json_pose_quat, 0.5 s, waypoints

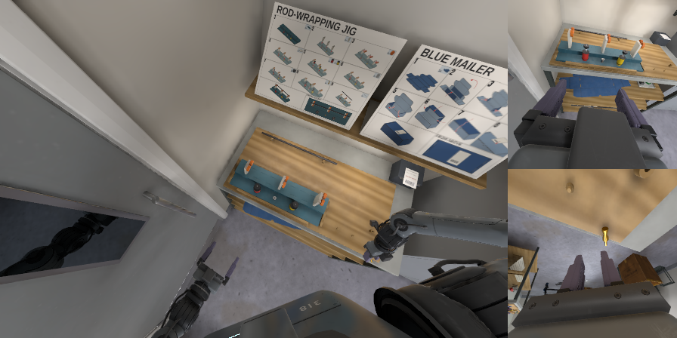R -10 -478 86, -42 6 -91, -14 -99 0, 32. L 201 104 201, 60 -68 -42, -75 -66 0, 94. Base. Camera 213 -17 958, 34 -11 -93, -31 -95 0
{"right": {"position": [-0.010, -0.478, 0.086], "rotation": [0.017, -0.974, 0.070, 0.216], "gripper": 0.032}, "left": {"position": [0.201, 0.104, 0.201], "rotation": [0.222, 0.767, -0.350, 0.490], "gripper": 0.094}, "base": [0.000, 0.000, 0.000]}

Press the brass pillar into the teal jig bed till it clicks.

{"right": {"position": [-0.011, -0.511, 0.032], "rotation": [0.016, -0.974, 0.070, 0.216]}, "left": {"position": [0.200, 0.103, 0.202]}}
